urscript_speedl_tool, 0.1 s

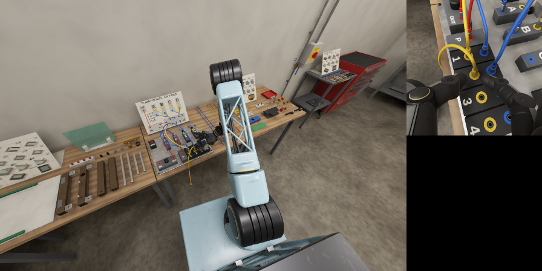R -37 874 654, -71 69 -11, -15 1 99, 21, tips 0 -23 176, 30 123 159, 0 21 178, -30 124 158. Base. Head -17 49. Camera 1835, 0 75 66, 100 0 0

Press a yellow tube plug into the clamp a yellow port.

speedl(in_tool([0.032, -0.076, -0.240, 0.27, 0.03, -0.29]), a=5)
rq_move(219)
set_thumb([0.000, 0.000, 0.000])
set_index([0.000, 0.012, -0.011])
set_middle([0.000, 0.000, 0.000])
set_ring([0.000, 0.008, -0.011])
set_base([0.000, 0.000, 0.00])
set_head([0.00, 0.00])
